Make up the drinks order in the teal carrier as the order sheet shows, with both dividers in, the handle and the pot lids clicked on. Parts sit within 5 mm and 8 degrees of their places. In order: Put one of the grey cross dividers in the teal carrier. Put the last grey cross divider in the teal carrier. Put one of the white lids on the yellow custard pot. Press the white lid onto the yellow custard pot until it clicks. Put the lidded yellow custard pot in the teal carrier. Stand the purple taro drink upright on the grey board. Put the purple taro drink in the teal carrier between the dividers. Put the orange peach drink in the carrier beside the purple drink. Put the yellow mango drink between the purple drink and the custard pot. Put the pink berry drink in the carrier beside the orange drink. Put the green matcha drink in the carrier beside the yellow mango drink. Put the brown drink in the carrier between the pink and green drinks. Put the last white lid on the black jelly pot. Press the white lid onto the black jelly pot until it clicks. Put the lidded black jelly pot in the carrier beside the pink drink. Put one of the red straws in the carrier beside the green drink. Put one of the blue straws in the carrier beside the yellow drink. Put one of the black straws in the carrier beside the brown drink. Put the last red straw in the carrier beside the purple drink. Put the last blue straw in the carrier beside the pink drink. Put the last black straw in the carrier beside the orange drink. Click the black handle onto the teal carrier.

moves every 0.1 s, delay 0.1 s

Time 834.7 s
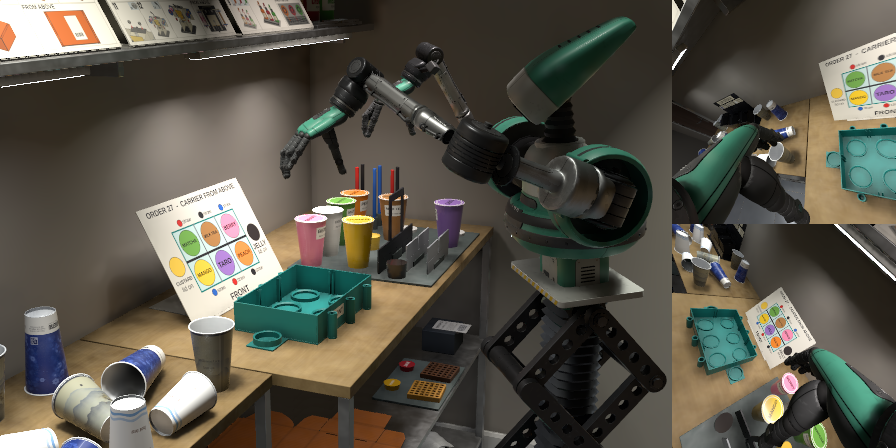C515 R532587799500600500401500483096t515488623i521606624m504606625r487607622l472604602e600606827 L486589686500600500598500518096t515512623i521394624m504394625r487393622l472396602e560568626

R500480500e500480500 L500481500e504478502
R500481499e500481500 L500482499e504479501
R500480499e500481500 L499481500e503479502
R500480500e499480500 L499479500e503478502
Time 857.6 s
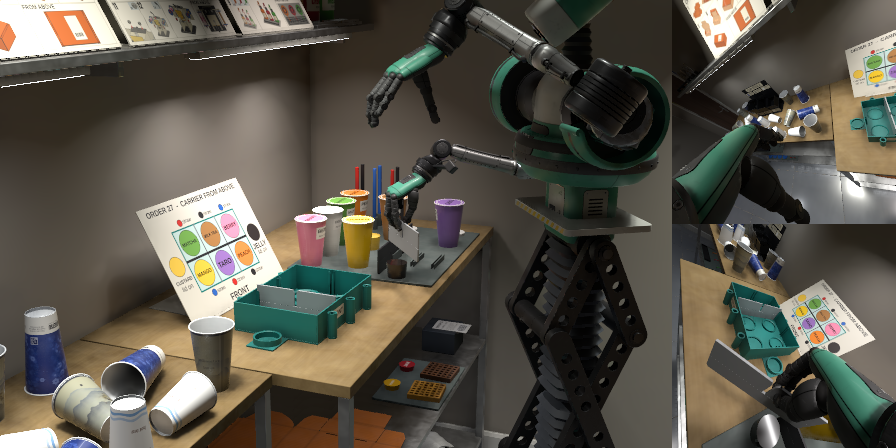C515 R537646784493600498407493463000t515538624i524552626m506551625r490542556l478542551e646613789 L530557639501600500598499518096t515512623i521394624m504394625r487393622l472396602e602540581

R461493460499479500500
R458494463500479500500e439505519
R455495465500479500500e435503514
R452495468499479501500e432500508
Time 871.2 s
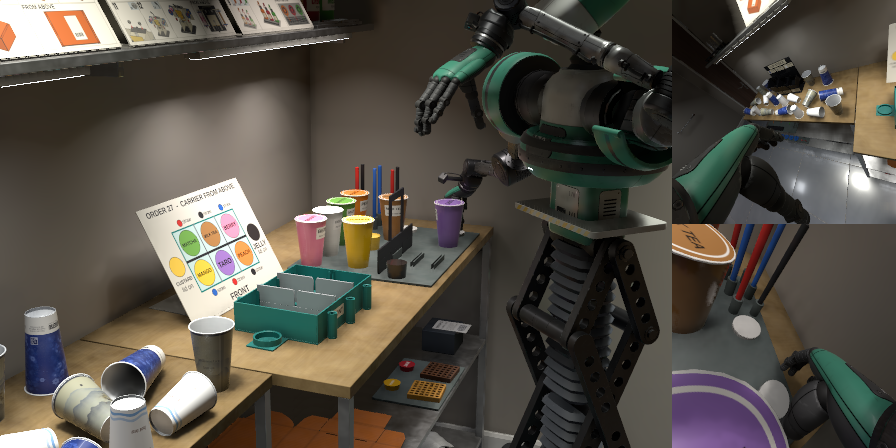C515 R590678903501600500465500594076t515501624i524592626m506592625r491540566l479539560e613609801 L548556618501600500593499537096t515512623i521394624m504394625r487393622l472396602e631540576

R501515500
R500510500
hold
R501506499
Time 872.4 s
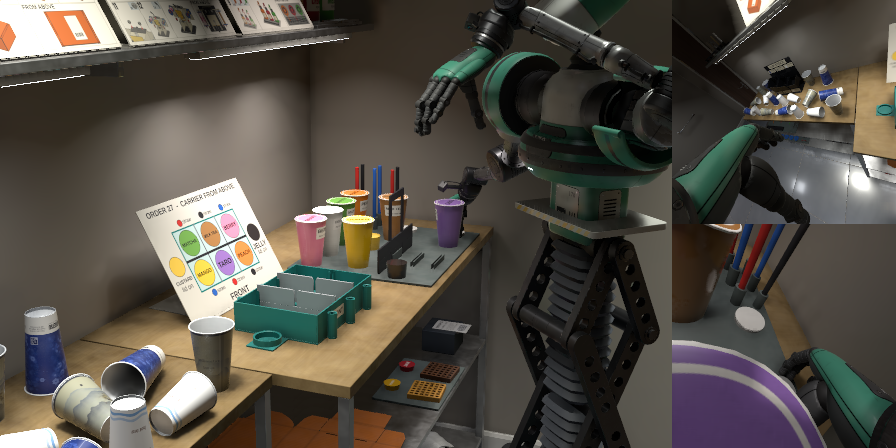C515 R590683903502600500465500594057t515509624i524581626m506582625r491540566l479539560e611607803 L548556618501600500593499537096t515512623i521394624m504394625r487393622l472396602e631540576

Rt500507500m500498499r500500497
Rt500508500i500497500m500495499l501500497
Rm500494499r499500497
Ri500496499r499500497l501501497
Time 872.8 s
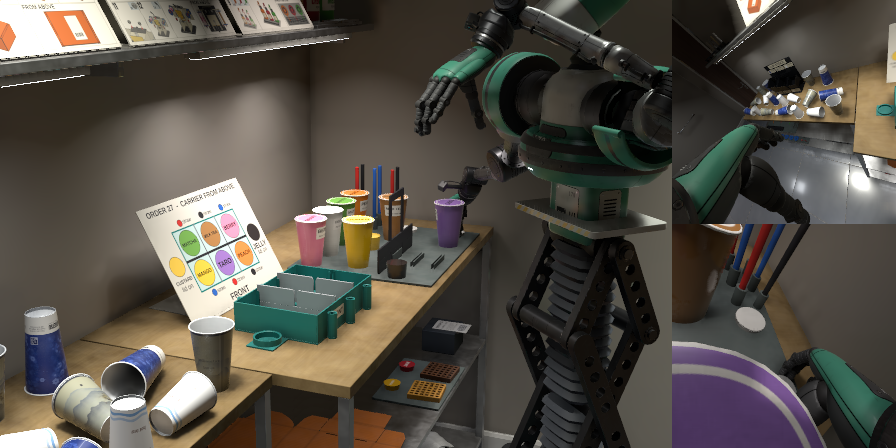C515 R590683903502600500465501594056t515511625i524581626m506583625r491540563l479539557e611607803 L548556618501600500593499537096t515512623i521394624m504394625r487393622l472396602e631540576

Rr500500497
Ri500497500r500501497l500500498
R501499500l500501498
R501495500
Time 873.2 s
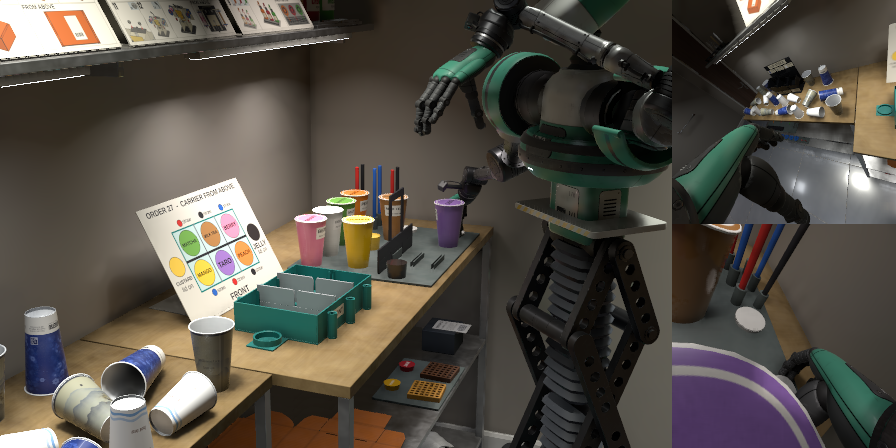C515 R590683903502600500465501594056t515511625i524580625m506582625r490541560l479540554e610607803 L548556618501600500593499537096t515512623i521394624m504394625r487393622l472396602e631540576

R500486500r500501499
R498475499
R495462499
R490452499500501500500
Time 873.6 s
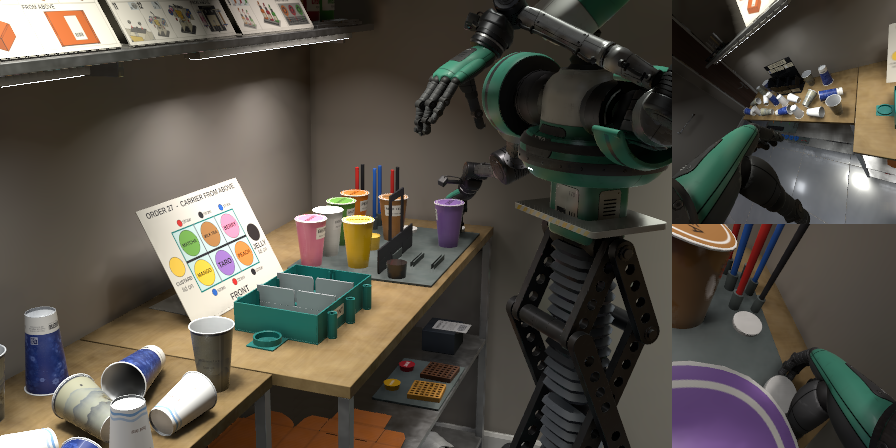C515 R590678903502600500465501594056t515510625i524580626m506582625r490542558l479541553e613609801 L548556618501600500593499537096t515512623i521394624m504394625r487393622l472396602e631540576

R482449498500502500500
R474451497499502500500
R465457496499503500500
R457463494500504500500
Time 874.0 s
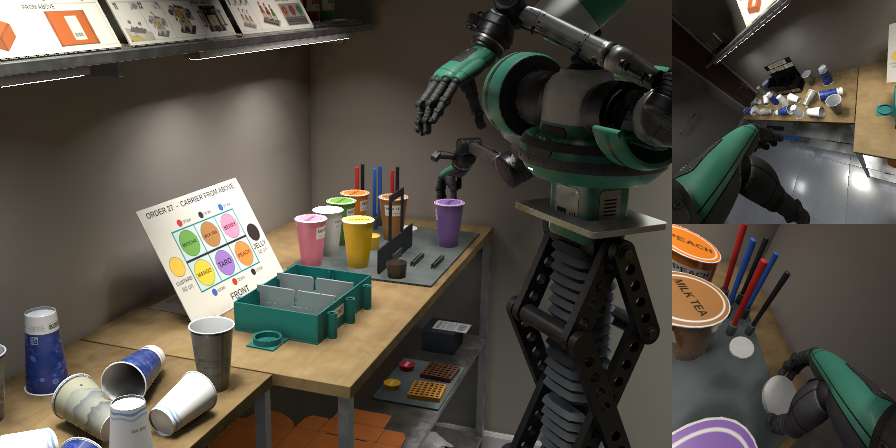C515 R582656902502600500467501595056t515510625i524580626m506582625r490542558l479541553e615609800 L548556618501600500593499537096t515512623i521394624m504394625r487393622l472396602e631540576

R452472490500504501500
R450478487500504501500
R450485482500505500500
R449489478500505500500
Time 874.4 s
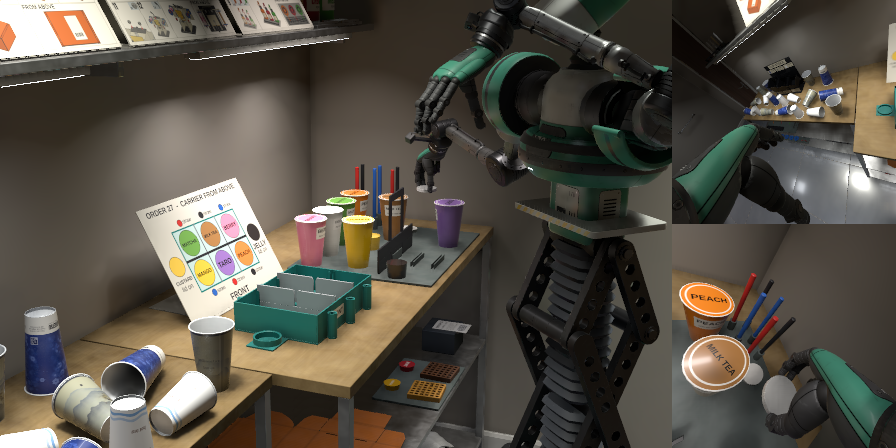C515 R562645898501600501474500596056t515510625i524580626m506582625r490542558l479541553e607610801 L548556618501600500593499537096t515512623i521394624m504394625r487393622l472396602e631540576

R451494474500506500500
R452496471500506500500
R455498467500505500500
R458500464499505501500
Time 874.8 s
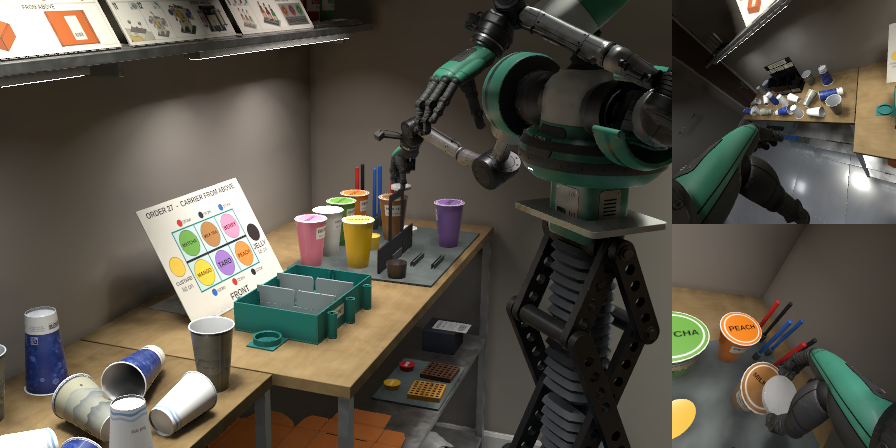C515 R543643888502600501481499598056t515510625i524580626m506582625r490542558l479541553e600611799 L548556618501600500593499537096t515512623i521394624m504394625r487393622l472396602e631540576

R462505462499505501500
R467509463500504500500
R475514469500503500500
R483518478499502500500
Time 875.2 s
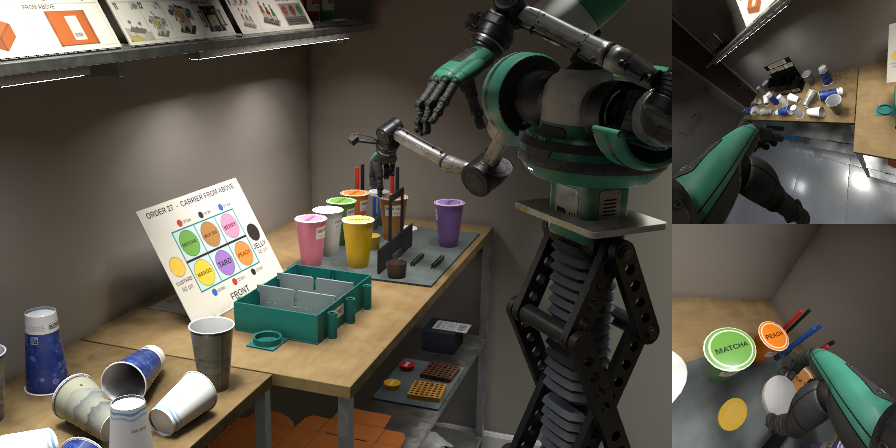C515 R526645871501600501489499599056t515510625i524580626m506582625r490542558l479541553e592616792 L548556618501600500593499537096t515512623i521394624m504394625r487393622l472396602e631540576

R491521488499501500500
R497521496
R500514500
R500506500
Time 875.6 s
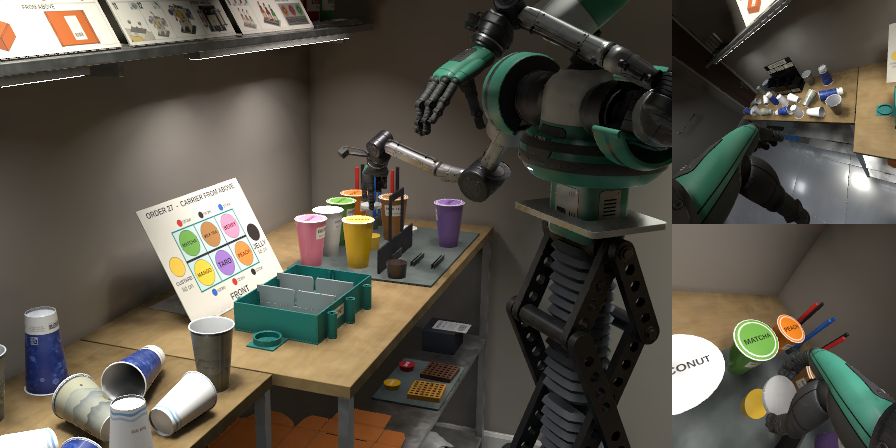C515 R522652866502600500490500600056t515510625i524580626m506582625r490542558l479541553e591617790 L548556618501600500593499537096t515512623i521394624m504394625r487393622l472396602e631540576

hold
hold
hold
R500509501
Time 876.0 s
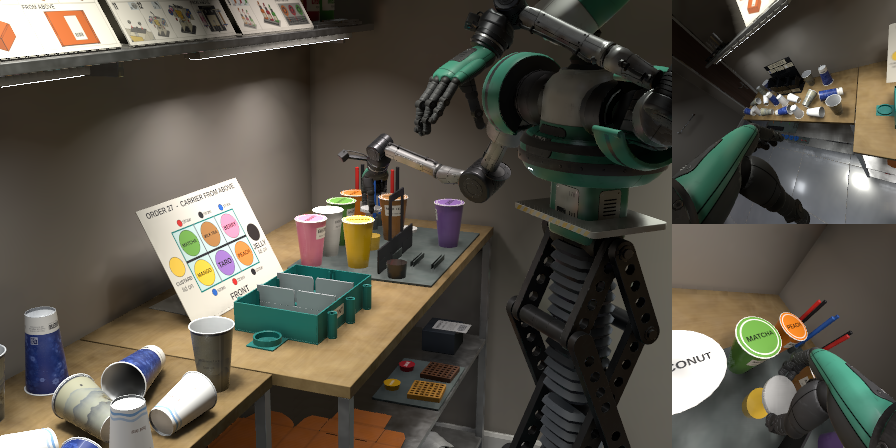C515 R522654866501600500490500600056t515510625i524580626m506582625r490542558l479541553e591617790 L548556618501600500593499537096t515512623i521394624m504394625r487393622l472396602e631540576

R500520501
R500530500
R499534500
R499532500
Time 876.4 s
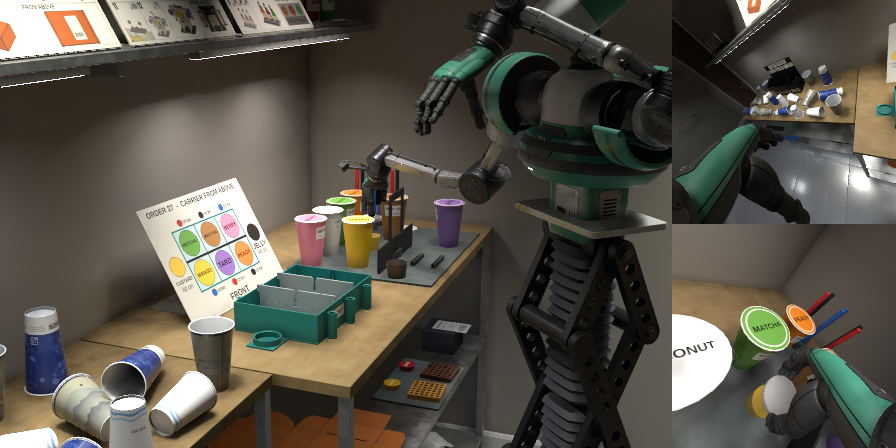C515 R522665867501600500490500600056t515510625i524580626m506582625r490542558l479541553e590618788 L548556618501600500593499537096t515512623i521394624m504394625r487393622l472396602e631540576

R500526500
R501518500
R500511500
R500505500
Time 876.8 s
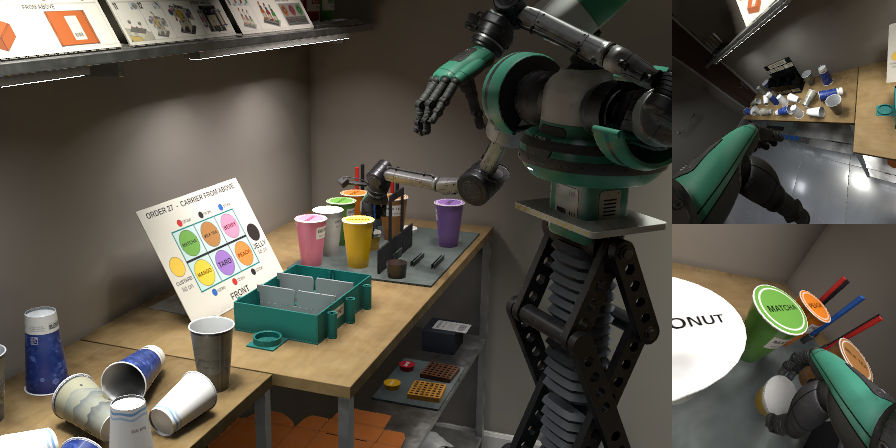C515 R522674867501600500490500599056t515510625i524580626m506582625r490542558l479541553e590619787 L548556618501600500593499537096t515512623i521394624m504394625r487393622l472396602e631540576

R500501500
Rt499507500r499501499l500501499
hold
Rt499506500i500498500m500497500
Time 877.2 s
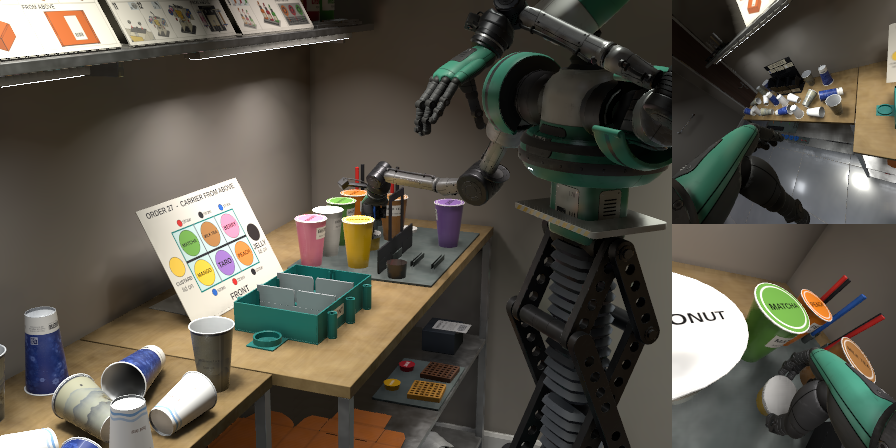C515 R522674867501600501490500599056t514510625i524580626m506582625r490542558l478541552e590619787 L548556618501600500593499537096t515512623i521394624m504394625r487393622l472396602e631540576

R500499500t500502500i500499500m500499500r501500500l500499500
R500498500t501500500i500501500m500501500r501499501l500499501
R500497500t501499500i500502500m500501500
R501497500t501498500i500502500m500502500
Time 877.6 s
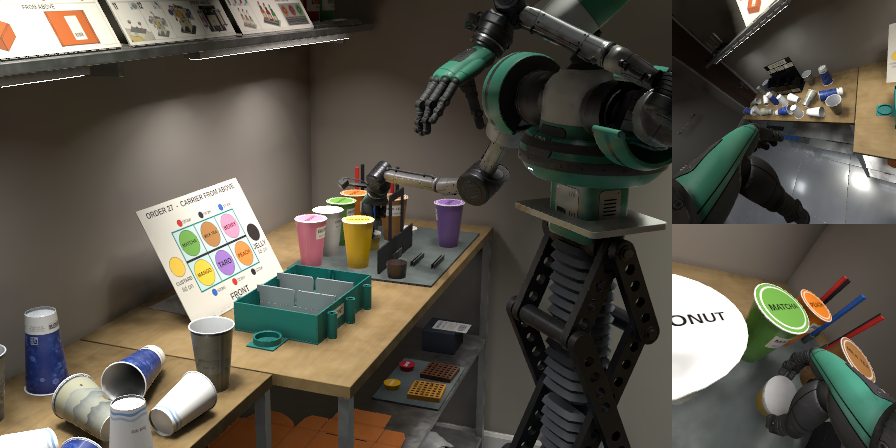C515 R522673867501600500490500599058t514509625i524581626m506583625r491542558l478541553e590619787 L548556618501600500593499537096t515512623i521394624m504394625r487393622l472396602e631540576

R502497501t500497500i500503500m500502500
R504496502500501499500t500495500i500506500m500504500r500500501l501500501
R503491502t500497500m500504500r500498503l501499503
R501487501r500498503l501499504
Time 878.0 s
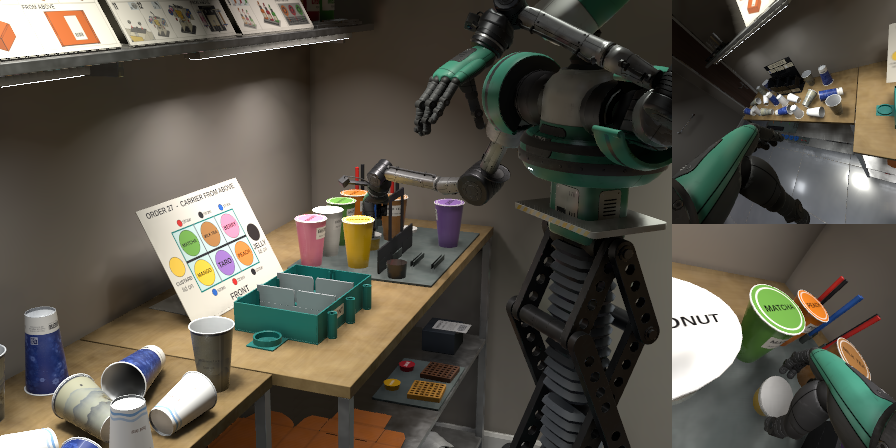C515 R523672867502600500491500600066t515505625i524586626m506587625r491541559l479541554e590619787 L548556618501600500593499537096t515512623i521394624m504394625r487393622l472396602e631540576

R500490500r500498503l500499504
R500494500r500500502l500499503
Rr500500502l500500502
Rr500500502
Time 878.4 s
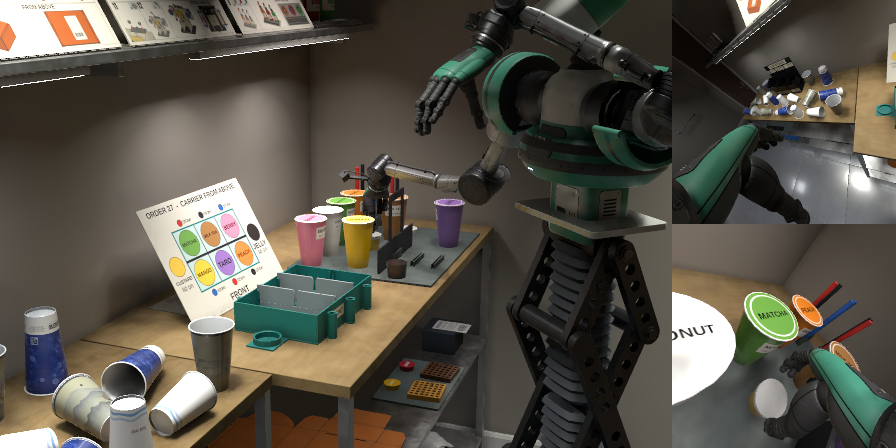C515 R523668867502600501491500600068t515505625i524588626m506588625r491539563l479539558e590618788 L548556618501600500593499537096t515512623i521394624m504394625r487393622l472396602e631540576

Rl500500501
Rr499500502
R500500500t500501500i500498500m500497500r499501502
R500501500500499500500t500507500i500493500m500492500
R500503500t500510500i500489500m500488500
R500504500t500510500i500489500m500488500
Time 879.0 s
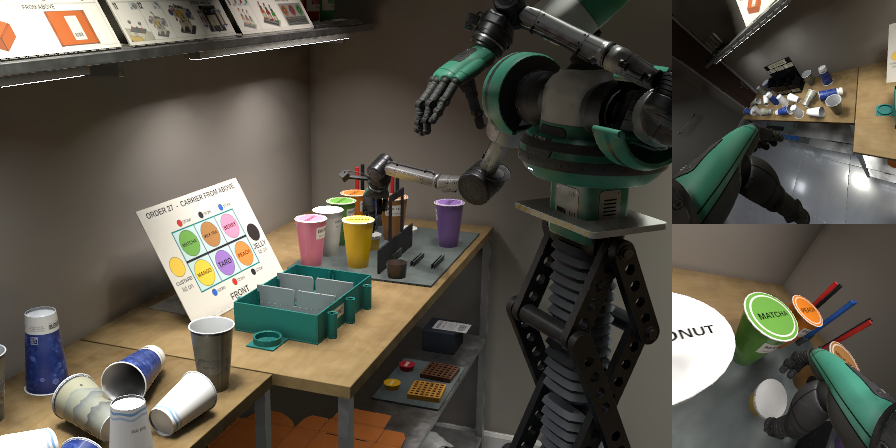C515 R523669867502600500490500600059t515509625i524583626m506583625r490540566l478539559e590618788 L548556618501600500593499537096t515512623i521394624m504394625r487393622l472396602e631540576

R500503500500500499500t500510500i500488500m500489500
R500502500t500510500i500494500m500495500
Rt500500499i499498500m500499500
R500502500t501511497i499492498m500493498r500500498l500500499
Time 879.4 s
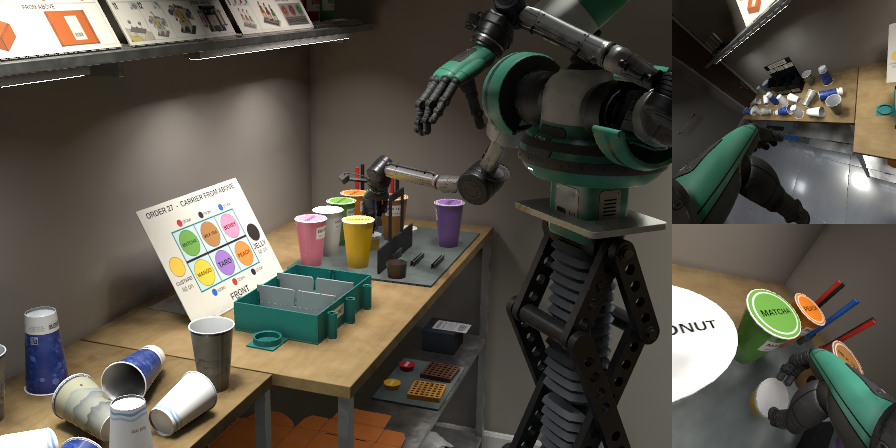C515 R523670867503600500490500600036t515520625i524571626m506571625r490540566l478539559e590618788 L548556618501600500593499537096t515512623i521394624m504394625r487393622l472396602e631540576

R500502500t500502500i500498500m500498500r501500500l501500500
R500503500t500506499i500497499m500498499
R500503500t501515496i499493498m500493498r500501498l500500498
R500505500t500499501i500502501m500501501r499500500l500500501
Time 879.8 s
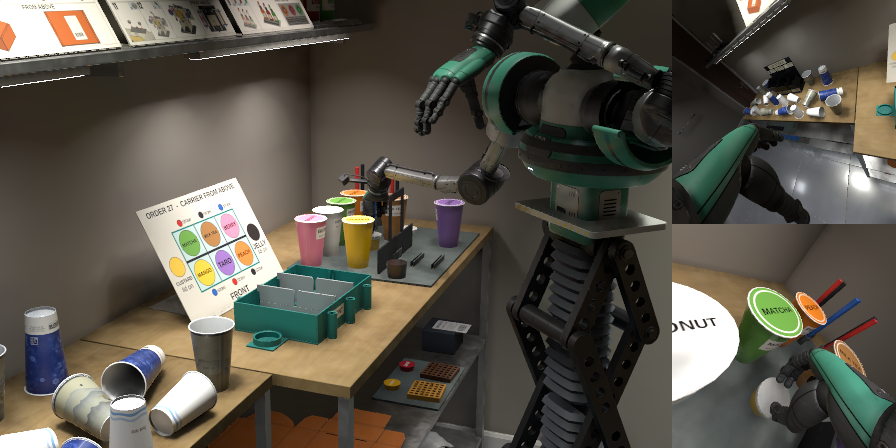C515 R523671867503600500490500600028t515525624i524567625m506568625r491540566l479539559e590618788 L548556618501600500593499537096t515512623i521394624m504394625r487393622l472396602e631540576

R500506500l500500501
R500508500i501506501
R500510499m500502500
R500513499499500500500t500496500i501504500
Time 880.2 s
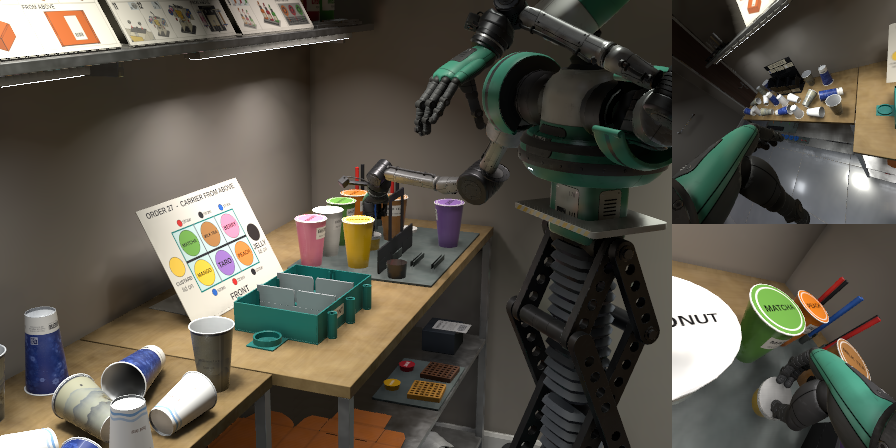C515 R523672868503600501490499599025t515528624i523567625m506568625r490540566l479539560e589618788 L548556618501600500593499537096t515512623i521394624m504394625r487393622l472396602e631540576

R500516499t500495500
Rt500494501i500503501
Ri500504501
Rt500495502
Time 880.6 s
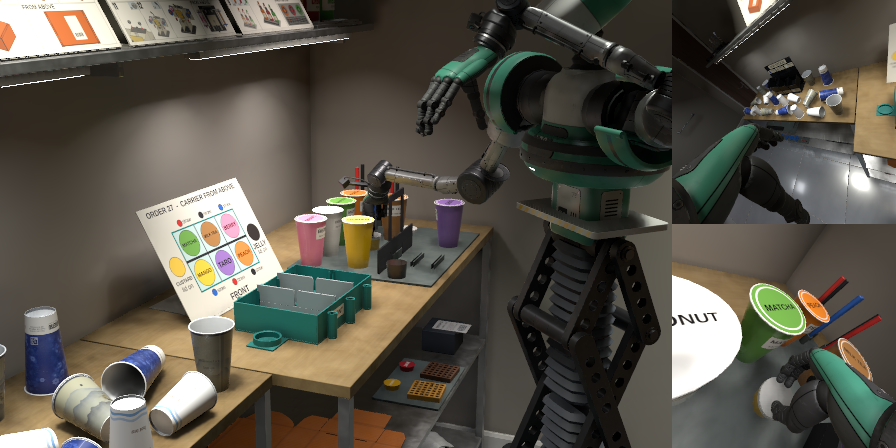C515 R523673868502600501490499599026t514527623i523567625m506568625r490540566l479539560e589618788 L549556617501600500593499537096t515512623i521394624m504394625r487393622l472396602e631540576

R501515499t501502500i500501500m500499500r500500499l500500499
Rt501506499i500498500m500497499r500500497l501500497
Rt502507499i500497500m500496499
R501514499t502506500i500498500m500498500
R501509499t501499501i500503501m500505501
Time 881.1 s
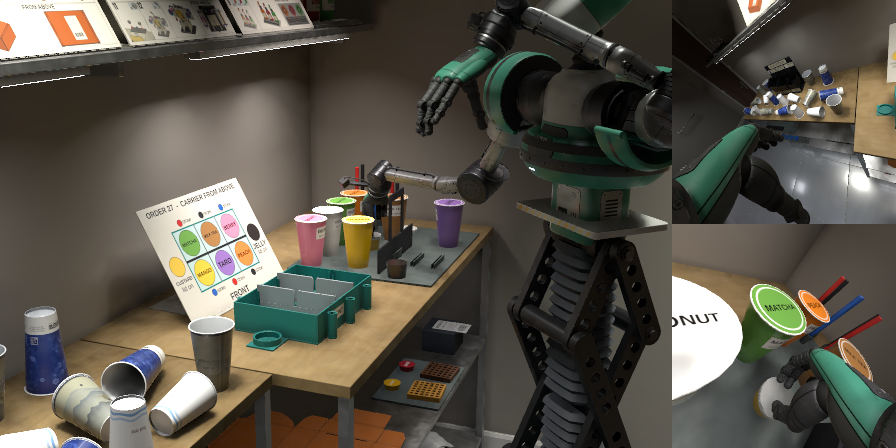C515 R523673867501600501490499599024t514528623i523568625m506565624r490540563l479539557e589618788 L549557617501600500593499537096t515512623i521394624m504394625r487393622l472396602e631540576

R501504499t501485502i501514501m500517502r500500502l500500502
R501500500t501476501i501521500m500523501
R500497500t501474500i501522500m500518500r500500502
R500496500t500480498i500511499l500500501
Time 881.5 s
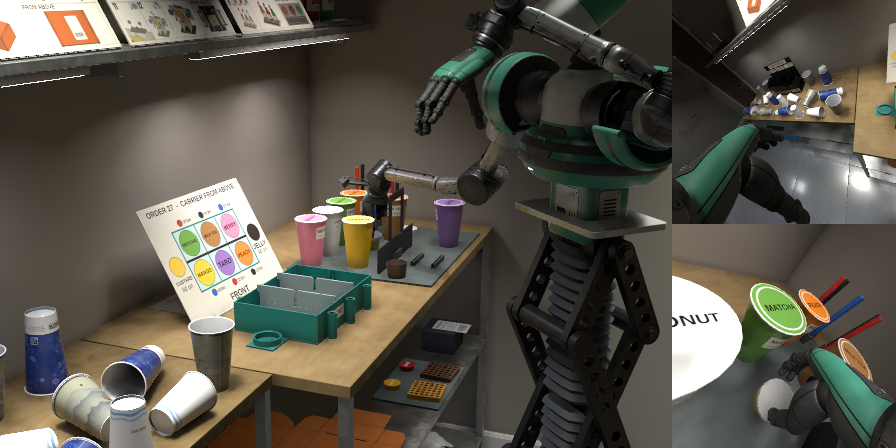C515 R523673867503600500490500599058t515512625i524585626m506585626r490540565l479539559e590618788 L548556618501600500593499537096t515512623i521394624m504394625r487393622l472396602e631540576

R500495499t500494500i500503500
R501497499t499500500
Ri500499500
Rt500502500
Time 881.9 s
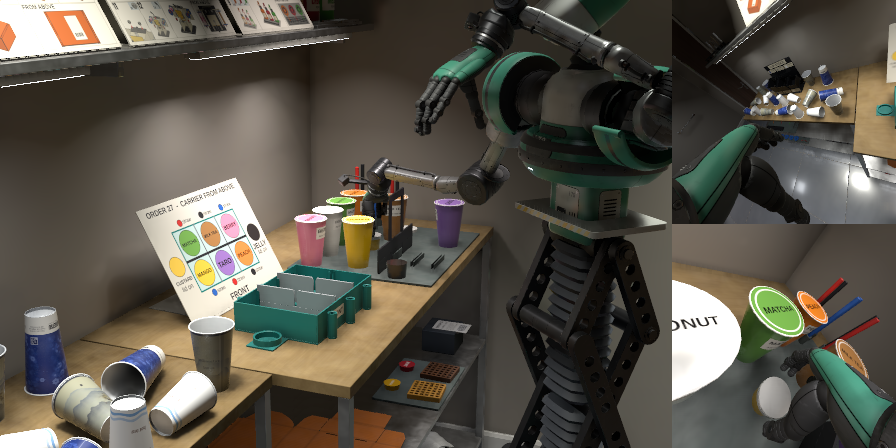C515 R523671867503600500490500599074t515502624i524591625m506590625r490540566l478539559e590618788 L548556618501600500593499537096t515512623i521394624m504394625r487393622l472396602e631540576

hold
hold
hold
R501500499
R501501498
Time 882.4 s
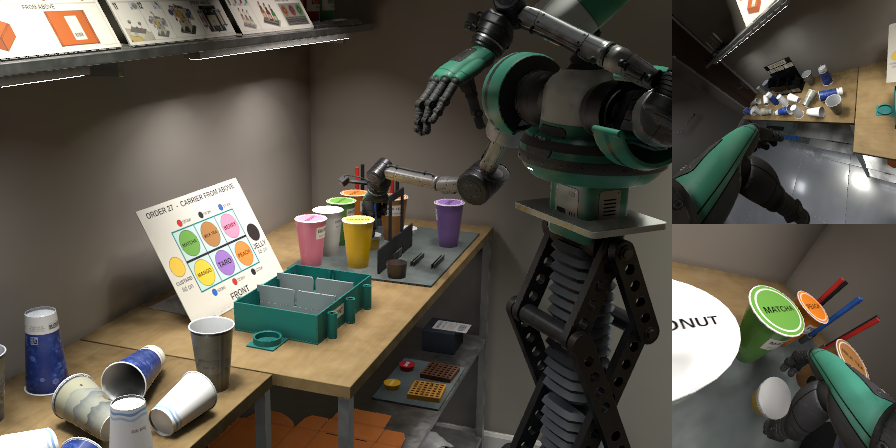C515 R523672867503600500490500600072t515503624i524590625m506590625r490540566l478539559e590618788 L548556618501600500593499537096t515512623i521394624m504394625r487393622l472396602e631540576

R501505499
R500508500e501499502
R500510500
R500509500
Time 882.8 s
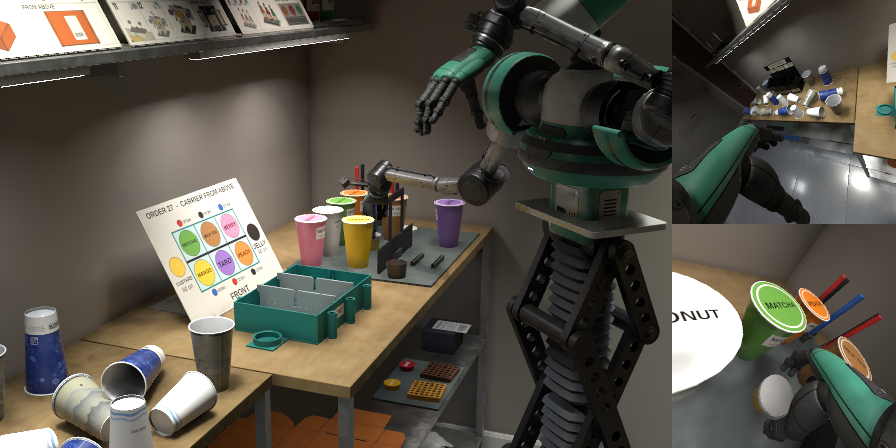C515 R523674867503600500490500600072t515503624i524590625m506590625r490540566l478539559e590618788 L548556618501600500593499537096t515512623i521394624m504394625r487393622l472396602e631540576

hold
R500501500
hold
hold
Rt500506500i500493500m500494500
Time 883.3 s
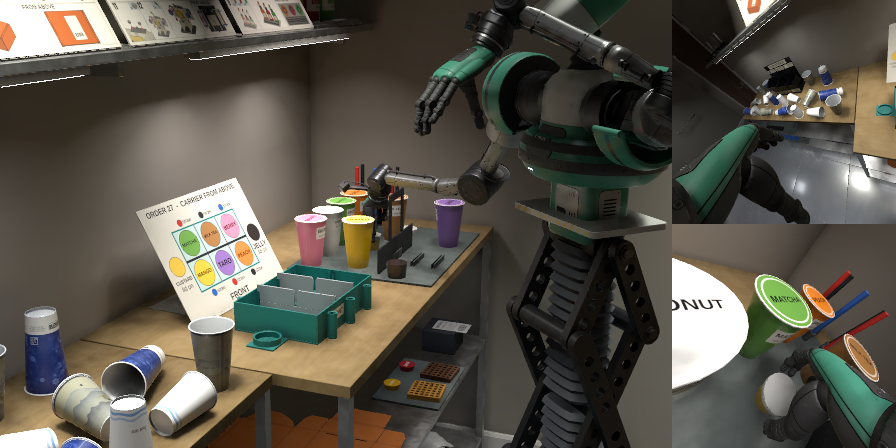C515 R523676867503600500490500599072t515503624i524590625m506590625r490540566l478539559e590618788 L548556618501600500593499537096t515512623i521394624m504394625r487393622l472396602e631540576

R500500500500501500500t500512500i500488500m500489500
Rt500512500i500487500m500488500
Rt500511500m500488500
Rt500505500i499499500m500499500
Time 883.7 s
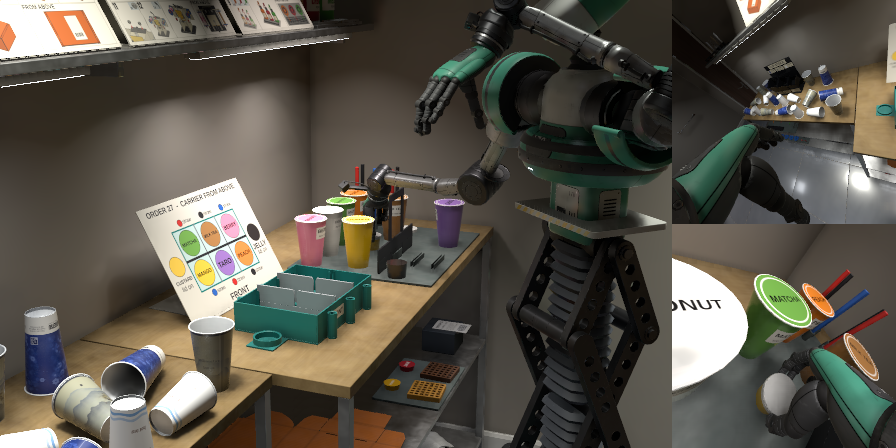C515 R523676867503600500491500600056t515510624i524581625m506582626r490540566l478539559e590618788 L548556618501600500593499537096t515512623i521394624m504394625r487393622l472396602e631540576

Rt501514499i499496500m500497499r500501498l501501498
Rt502523497i499492499m500493497r500500497
Rt502523497i499490499m500491498r500500497l501500497
Rt501523496i499487498m500488497r500500497l500500498
